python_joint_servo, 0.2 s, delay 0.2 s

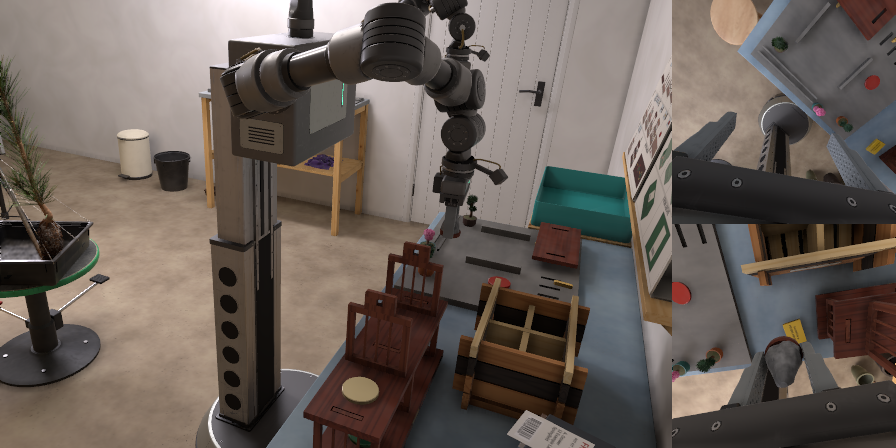R joints 113 21 -121 108 -63 14 -10, 503 -170 265, 0 0 -100, 9 -100 0, 43. L joints 149 55 -124 136 -80 34 -166, 359 360 424, 0 0 -100, 50 -87 0, 110. Torso joints 883. Base. Camera 707 -1252 732, -36 84 -40, 91 41 4
right.servo_j([1.967, 0.365, -2.104, 1.886, -1.092, 0.237, -0.179])
right.gripper.move(0.043)
left.servo_j([2.597, 0.959, -2.159, 2.369, -1.391, 0.588, -2.896])
left.gripper.move(0.110)
torso.move(0.883)
base.move(0.000, 0.000, 0.000)

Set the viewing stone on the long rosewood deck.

right.servo_j([2.088, 0.512, -2.152, 1.949, -1.124, 0.302, -0.608])
right.gripper.move(0.033)
left.servo_j([2.597, 0.961, -2.160, 2.370, -1.392, 0.586, -2.897])
